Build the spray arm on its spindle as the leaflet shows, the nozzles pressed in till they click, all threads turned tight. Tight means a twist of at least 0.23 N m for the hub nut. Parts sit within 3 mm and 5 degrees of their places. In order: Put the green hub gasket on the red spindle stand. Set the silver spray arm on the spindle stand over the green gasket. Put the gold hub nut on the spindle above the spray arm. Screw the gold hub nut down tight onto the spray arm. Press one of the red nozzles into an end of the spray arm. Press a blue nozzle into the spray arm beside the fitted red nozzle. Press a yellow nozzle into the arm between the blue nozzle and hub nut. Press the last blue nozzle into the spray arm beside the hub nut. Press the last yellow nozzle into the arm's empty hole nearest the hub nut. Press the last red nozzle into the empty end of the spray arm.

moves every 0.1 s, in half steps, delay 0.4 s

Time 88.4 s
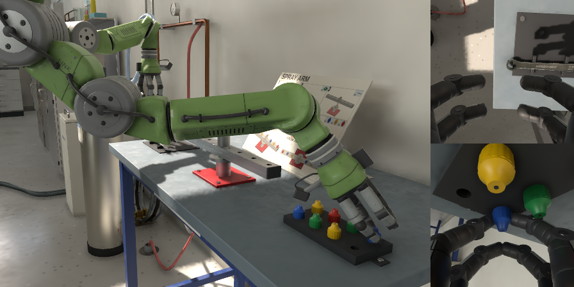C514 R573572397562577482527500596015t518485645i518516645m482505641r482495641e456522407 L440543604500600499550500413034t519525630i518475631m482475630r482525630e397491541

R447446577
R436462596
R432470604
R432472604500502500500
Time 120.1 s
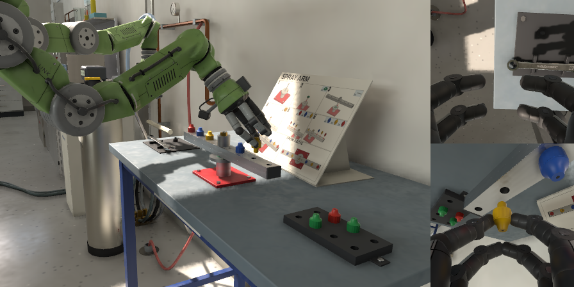C514 R527548462562576482528500596015t518485645i518516645m482504641r482495641e433526425 L440543605500600499550499413034t519525630i518475631m482475630r482525630e397491542

hold
R499502498
R500506497
R500512497
R499514496
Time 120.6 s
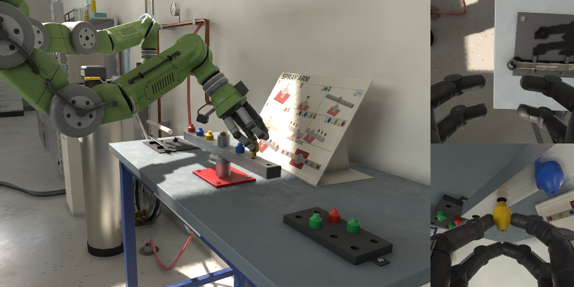C514 R527550462562577482528500596015t518485645i518516645m482504641r482495641e433527425 L440543605500600499550499413034t519525630i518475631m482475630r482525630e397491542

R498512497
R499516498
R500518497
R500518497
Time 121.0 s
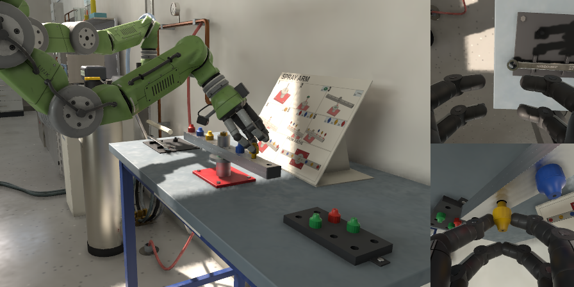C514 R527551462562577482528500596015t518485645i518516645m482504641r482495641e432527425 L440543605500600499550499413034t519525630i518475631m482475630r482525630e397491542

R500520497
R500520497
R499520496
hold
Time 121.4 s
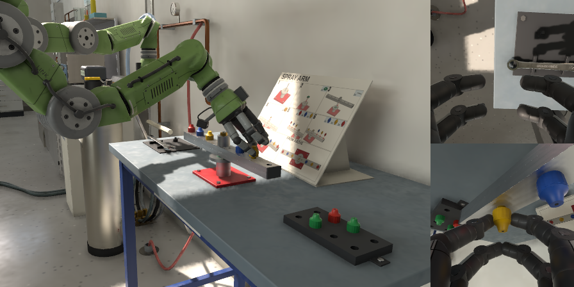C514 R527553462562576483528500596015t518485645i518516645m482504641r482495641e432528424 L439543605500600499550499413034t519525630i518475631m482475630r482525630e397491542

R499506496
R499502496
R498500497
R498498497
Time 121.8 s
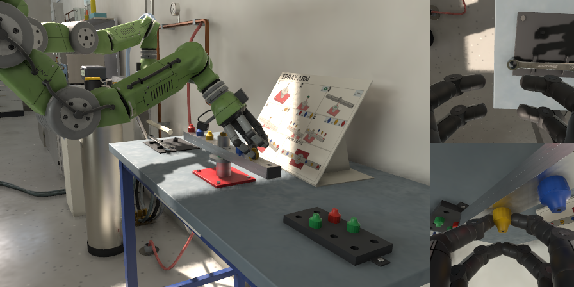C514 R527554462562576483528500596015t518485645i518516645m482504641r482495641e432528424 L440543605500600499550499413034t519525630i518475631m482475630r482525630e397491542

hold
hold
hold
hold
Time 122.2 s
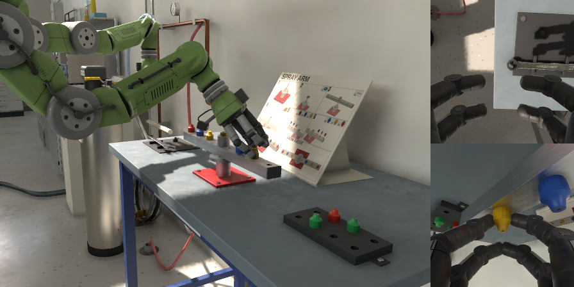C514 R527554462562577483527500596015t518485645i518516645m482504641r482495641e432528424 L440543605500600499550499413034t519525630i518475631m482475630r482525630e397491542

R499498496
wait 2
R499500496t500517492i499474488m500482490r500518490
R499502496t499500500i500499500m500499500r500501500
R499500496t500499500i500501500m500501500r500499500
Rt500499500i500501500r500499500
R500498497t500498499i500501499m500501499r500499499
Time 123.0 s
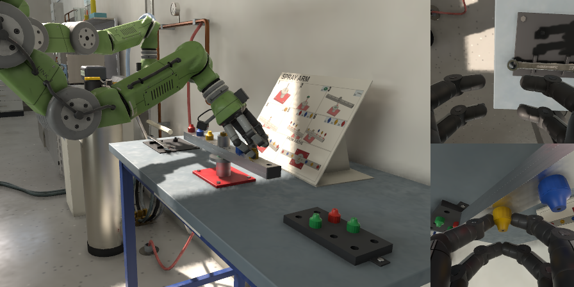C514 R527554462562577483527500596015t518485645i518516645m482504641r482495641e432528424 L440543605500600499550499413034t519525630i518475631m482475630r482525630e397491542

R500490497t500497500i500501500m500502500r500498500
R503466493t500492501i500506500m500512502r500489502
R508448484i500508501m500514504r500486504
R533466454t501495501i500505501m500514504r500486504
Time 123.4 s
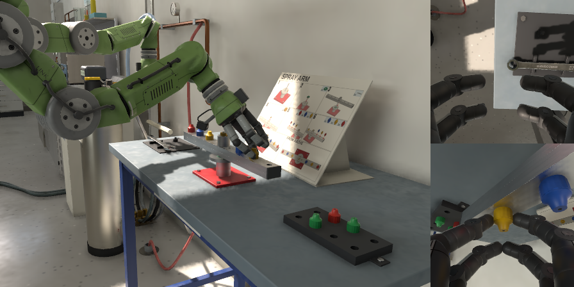C514 R527554462562577482528500596020t518483645i518519646m482507642r482493642e432528424 L440543605500600499550499413034t519525630i518475631m482475630r482525630e397491542

R558500423
R574520407m500505501r500495501
R576528403i500499500
R572534401m500502500
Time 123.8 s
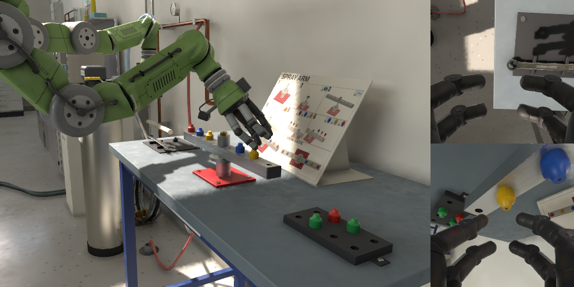C514 R528547460562577483527500596033t518476646i518525646m482518645r482482645e433527425 L440543605500600499550499413034t519525630i518475631m482475630r482525630e397491542

R570534402499500498500t500499500r500499500
R567536405
R562538411
R547544432
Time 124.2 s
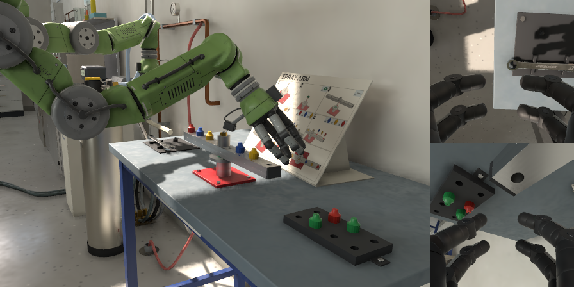C514 R544552440561577482528500596035t519475646i518526647m482524646r482476646e438527420 L440543605500600499550499413034t519525630i518475631m482475630r482525630e397491542

R532548455
R515542477
R504532492
R497518500
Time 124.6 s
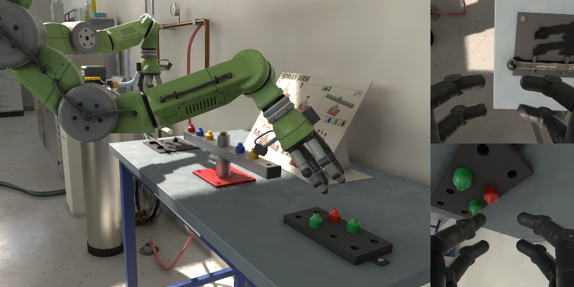C514 R558560421561577482528500596035t519474646i518525647m482525646r482475646e445526415 L440543605500600499550499413034t519525630i518475631m482475630r482525630e397491542

hold
hold
hold
hold
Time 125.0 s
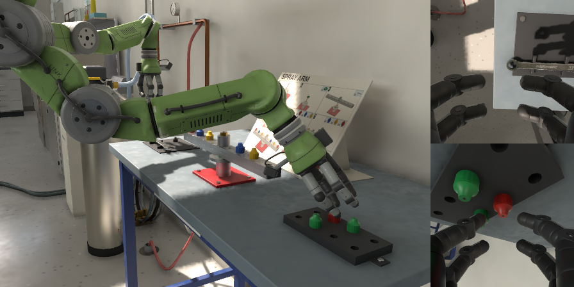C514 R562568416562577482528500596035t519474646i518525647m482525646r482475646e447527413 L440543605500600499550499413034t519525630i518475631m482475630r482525630e397491542

hold
R500500500
hold
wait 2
R497510500t500505500i500494500m500495500r500505500
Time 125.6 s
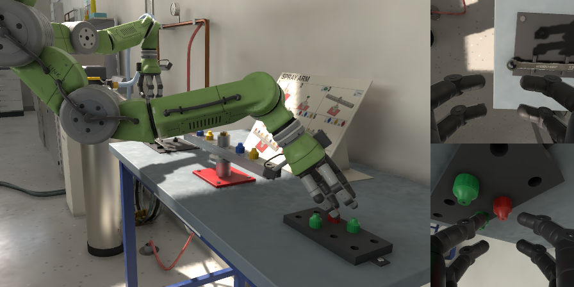C514 R561569416562576482528500596035t519474646i518525647m482525646r482475646e447527413 L440543605500600499550499413034t519525630i518475631m482475630r482525630e397491542

R496520501t500510500i500489500m500490500r500510500
R498518501t500511500i500489500m500489500r500511500
R500508500t500503499i500494498m500494499r500506499
Rt500514494i500479490m500480491r500520491
Rt500526486i500463478m500466479r500534479
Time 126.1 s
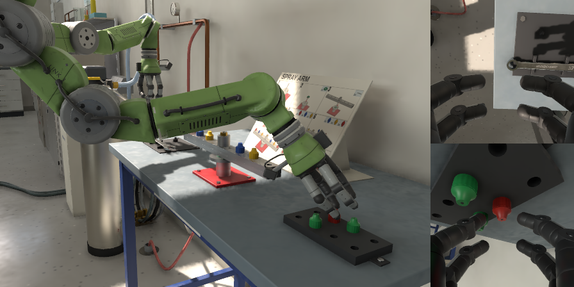C514 R561570417562576482528500596033t519475646i518524647m482524646r482476646e447527413 L440543605500600499550499413034t519525630i518475631m482475630r482525630e397491542

Rt500533481i500456470m500461472r500539472
R499498498i500457471m500469478r500531478
R499488498t500532481i500456470m500468478r500531478
R499474498
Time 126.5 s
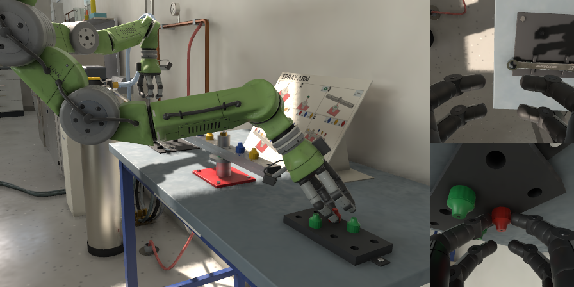C514 R561572417562576482528500596017t519483646i518516646m482512644r482488644e447527413 L440543605500600499550499413034t519525630i518475631m482475630r482525630e397491542

R497460500
R494448505
R476436525
R458430548
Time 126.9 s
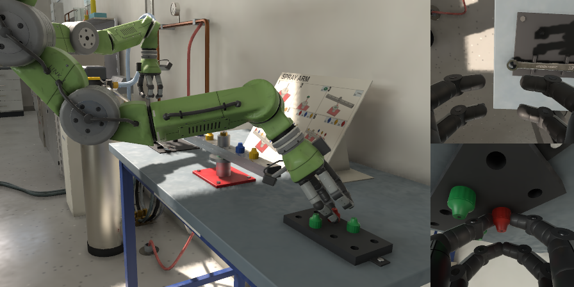C514 R561572417562577482527500596015t519484645i518515645m482505641r482495641e447527413 L440543605500600499550499413034t519525630i518475631m482475630r482525630e397491542

R439442569
R425458584
R420466590
R423470585
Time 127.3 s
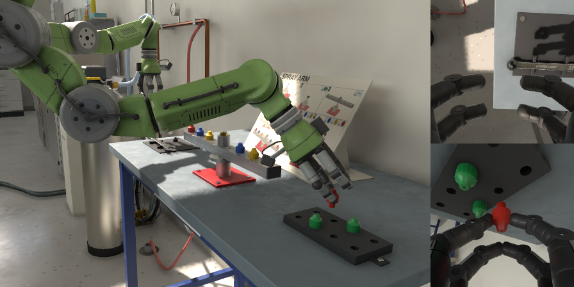C514 R559561419562576482527500596015t519484645i518515645m482504641r482495641e446526414 L440543605500600499550500413034t519525630i518475631m482475630r482525630e397491542

R437478570
R453490551
R472504530
R488516511
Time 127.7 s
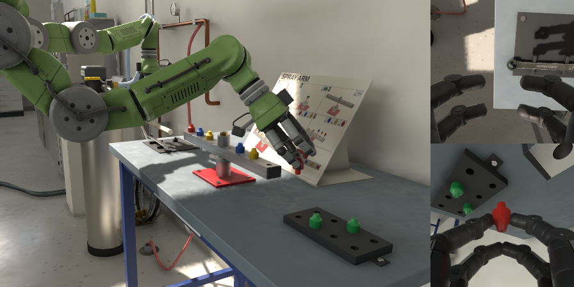C514 R544551436562576482527500596015t519484645i518515645m482504641r482495641e438527418 L440543605500600499550499413034t519525630i518475631m482475630r482525630e397491542

R497512502
hold
R499500498
hold
